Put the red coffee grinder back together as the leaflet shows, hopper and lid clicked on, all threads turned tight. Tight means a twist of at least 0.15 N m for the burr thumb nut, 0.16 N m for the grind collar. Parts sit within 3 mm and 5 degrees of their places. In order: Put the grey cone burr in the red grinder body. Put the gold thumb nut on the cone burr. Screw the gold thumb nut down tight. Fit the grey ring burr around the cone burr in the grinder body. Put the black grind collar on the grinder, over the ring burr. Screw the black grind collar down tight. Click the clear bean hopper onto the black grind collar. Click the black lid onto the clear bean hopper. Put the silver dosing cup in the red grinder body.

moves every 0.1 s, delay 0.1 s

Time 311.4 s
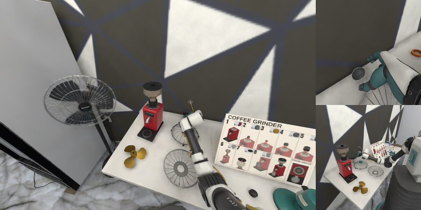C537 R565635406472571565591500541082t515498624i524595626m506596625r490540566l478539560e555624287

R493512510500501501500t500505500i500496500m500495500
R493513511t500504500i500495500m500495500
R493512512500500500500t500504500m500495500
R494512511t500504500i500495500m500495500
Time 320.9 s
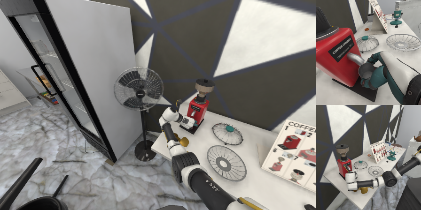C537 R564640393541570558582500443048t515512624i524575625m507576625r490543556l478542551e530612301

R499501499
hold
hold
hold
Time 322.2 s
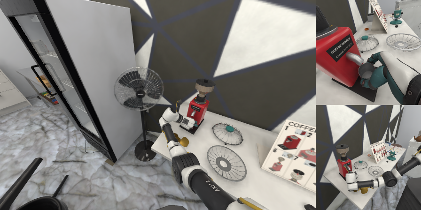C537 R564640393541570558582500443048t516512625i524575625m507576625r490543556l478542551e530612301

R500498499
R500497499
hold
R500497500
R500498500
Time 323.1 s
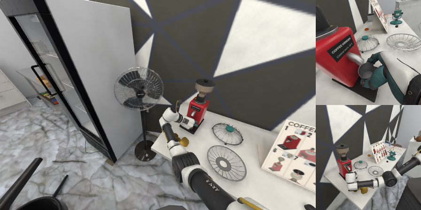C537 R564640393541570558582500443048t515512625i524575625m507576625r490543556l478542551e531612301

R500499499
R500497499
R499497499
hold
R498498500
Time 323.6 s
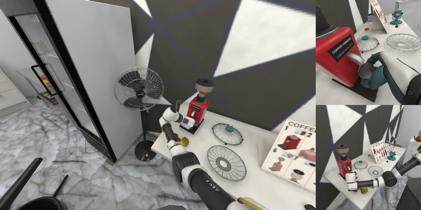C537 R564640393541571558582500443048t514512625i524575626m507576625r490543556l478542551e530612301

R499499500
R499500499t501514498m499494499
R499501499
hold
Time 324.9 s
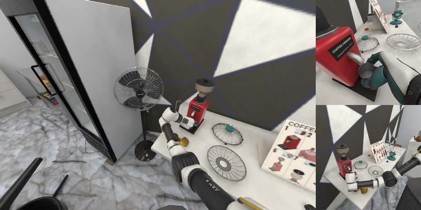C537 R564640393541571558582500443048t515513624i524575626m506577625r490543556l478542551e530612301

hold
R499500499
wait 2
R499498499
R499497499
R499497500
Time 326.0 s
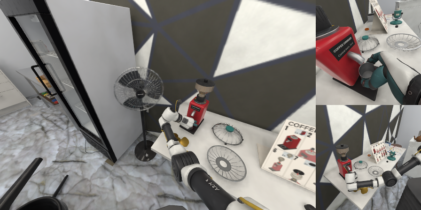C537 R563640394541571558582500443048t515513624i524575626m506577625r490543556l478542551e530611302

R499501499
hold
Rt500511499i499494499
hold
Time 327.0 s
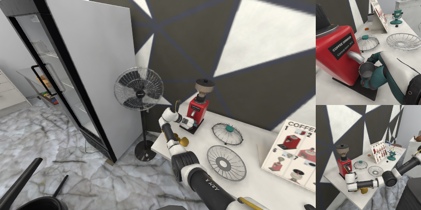C537 R563641394541571558582500443052t515512624i524578626m506580625r490543556l478542551e530611302

Rt500493500i500511500m500510500r500496504l501497503
Rm500506500r500499505l501498505
Ri500501500m500501500r500499503
Rt500501500r500501505l500500502
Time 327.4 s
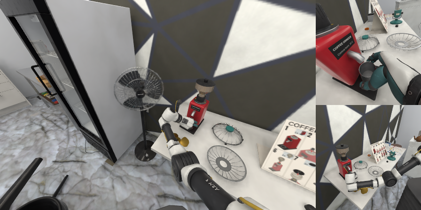C537 R563641394541571558582500443070t515505624i524589626m506589626r490541560l479539555e530611302

Rl500501503
hold
Rr500500502l500500502
Rl500500501
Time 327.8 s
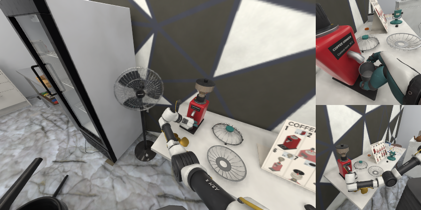C537 R563641394541571558582500443068t515505624i524589626m506589626r490541565l478540558e530611302

Rt500506500i500497499m500495499r500499502l501499502
Rr500499501
Rt500505500i500496500m500495500
Rt500505500i500494500m500495500
hold
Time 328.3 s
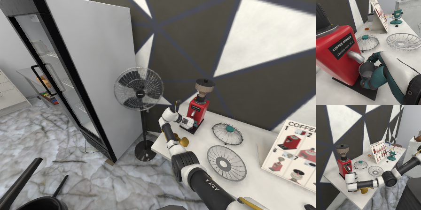C537 R563641394541571558582500443058t515511624i524585625m506583625r490540566l479539560e530611302

Rt500504500i500495500m500495500
Rt500499500i500495500m500496500
Ri500495500m500501500
Ri500495500m500501500
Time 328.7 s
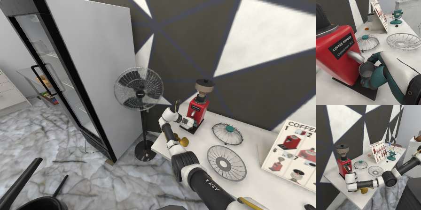C537 R563641394541571558582500443051t515512624i524577625m506579625r490540566l479539560e530611302

Rt500503500i500499500m500499500
Rt500508500i500498500m500496500r500500499l500500499
Rt500512499i499497499m500494499r500500497l500500497
Rt500512499i499495499m500494499l501500497
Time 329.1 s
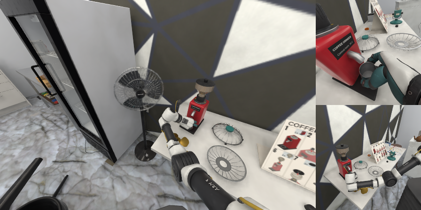C537 R563641394541571558582500443049t515514624i524576625m506579625r490540566l479539559e530611302

R499496499t500512499i499493499m500493499r500500497
R499494498r500500497l501501497
R498494496r500500497
R497496494t501512498r500500497l500500498
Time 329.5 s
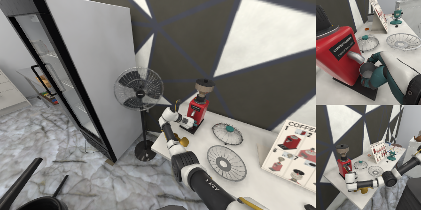C537 R563640393541571558582500443048t515514625i524575625m506578625r490540561l479540555e530611301

R497497495r500500497l500500498
hold
hold
Rr500501498l500501498
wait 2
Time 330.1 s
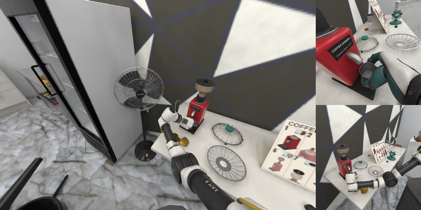C537 R563640392541571558582500443048t515514624i524575625m506578625r491541557l479540552e529612301

R500497500498500502500r499501499l500501499
R501497501495500504500
R502496502494500505500
R502497502494500505500t502512499r500502499
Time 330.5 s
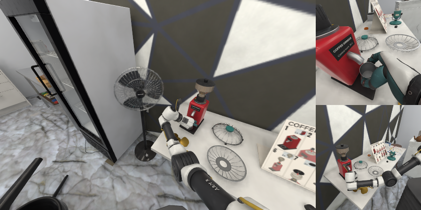C537 R563640393538574555582500443048t515514624i524575625m506578625r490542556l478541551e530611302

R502498502494500504500
R502499501495500503500
R501500500
R500500499
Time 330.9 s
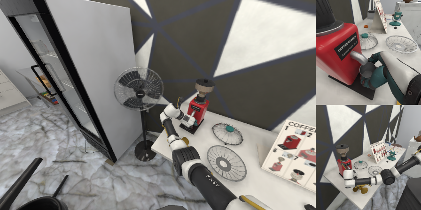C537 R564641394534580549582500443048t516514624i524575625m506578625r490543556l478541551e531607306

R499501499
R499501499
hold
hold
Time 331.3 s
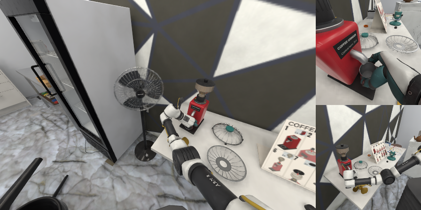C537 R564642394534580549582500443048t516514624i524575625m506578625r490543556l478541551e531607306

hold
R498498498t500512499
R498498497
R499499497
hold
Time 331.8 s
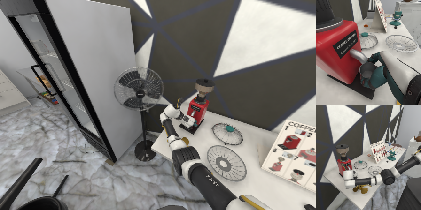C537 R563642393534580549582500443048t515514624i524575625m506578625r490543556l478541551e530607305

hold
R499499499
hold
Rt500506500i500498500m500497500
Rt500499500i499500500m500499500
R500498499t500498500i500502500m500502500
Rt500496500i500504500m500504500
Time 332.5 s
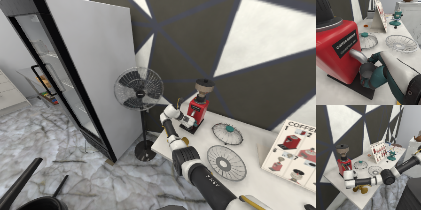C537 R563642394534580549582500443050t515512625i523576625m506578626r490543556l478541551e530607306

Rt500491500i500512500m500511500r500499502l500499501
Rt500493500m500509500r500496503l500498505
Rt500496500i500507500r500499505l500499504
Rm500501500r500499503
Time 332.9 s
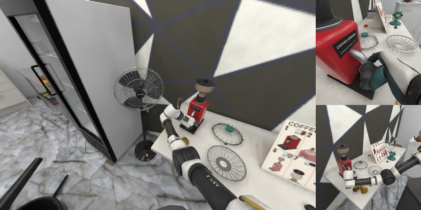C537 R564642393534580549582500443069t515505625i523588625m506589626r490540559l478540554e531607305

Rt500501500r500501505l501499504
Rt500501500l501499504
Rr500501503l501499504
Rr500500502
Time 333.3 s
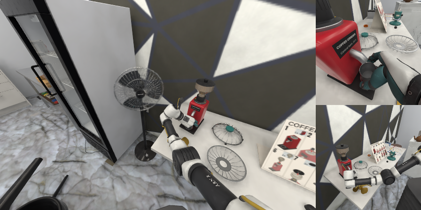C537 R564642393534580549582500443068t515505625i523588625m506589626r490542564l479539559e531607305

Rl500500501
hold
Rr500499501
R498496498
R495489493
R492481488
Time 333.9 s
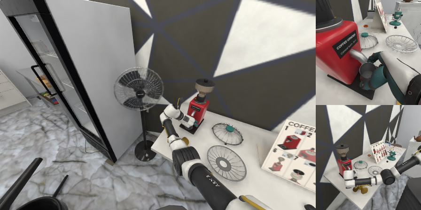C537 R563641393534580549582500443068t515505625i523588625m506589626r490540566l479539560e530608305

R489473483
R487469481
R485467480
R486467480
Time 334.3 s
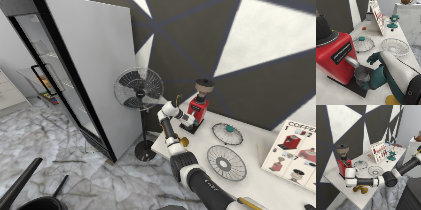C537 R559631387534580549582500443068t515505625i523588625m506589626r490540566l479539560e528611302

R487469481
R489474484
R493484490
hold
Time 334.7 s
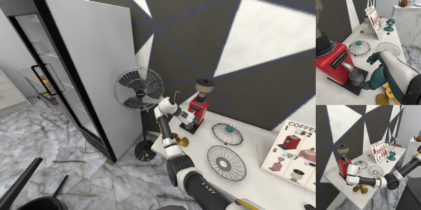C537 R554620380534580549582500443068t515505625i523588625m506589626r490540566l479539560e525613299

hold
R500498499500501500500
hold
hold
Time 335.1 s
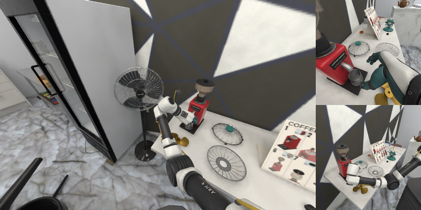C537 R554620380534580549581500442068t515505625i523588625m506589626r490540566l479539560e524612299

hold
hold
hold
hold
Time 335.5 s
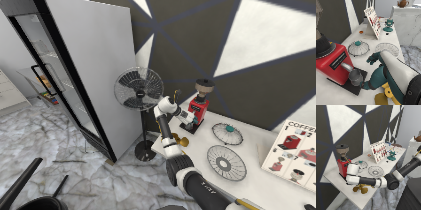C537 R554620380534580549581500442068t515505625i523588625m506589626r490540566l479539560e524612299

hold
hold
hold
hold
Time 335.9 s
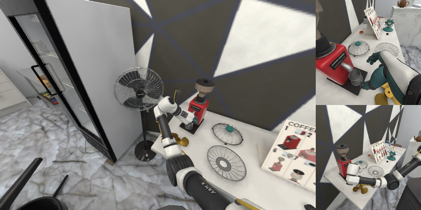C537 R554620380534580549581500442068t515505625i523588625m506589626r490540566l479539560e524612299

done
